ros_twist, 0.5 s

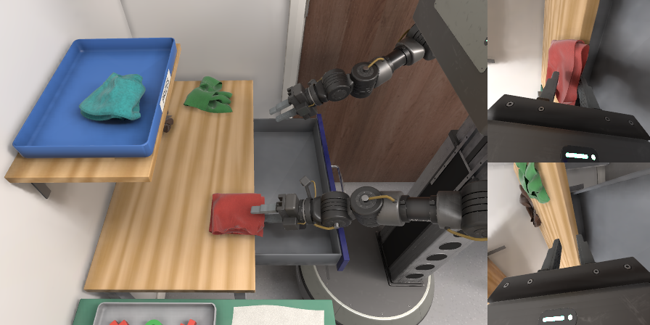R 404 -258 817, 82 0 -57, -57 0 -82, 30. L 465 86 769, 92 -13 -37, -37 5 -93, 37. Base. Camera 477 516 1557, 3 -61 -79, -100 -2 -2

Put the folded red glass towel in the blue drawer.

right_twist: {linear: {x: 0.000, y: 0.000, z: 0.000}, angular: {x: 0.00, y: 0.00, z: 0.00}}
right_gripper: {position: 0.030}
left_twist: {linear: {x: -0.002, y: 0.000, z: 0.001}, angular: {x: 0.00, y: 0.00, z: 0.00}}
left_gripper: {position: 0.022}
cmd_vel: {linear: {x: 0.000, y: 0.000}, angular: {z: 0.000}}
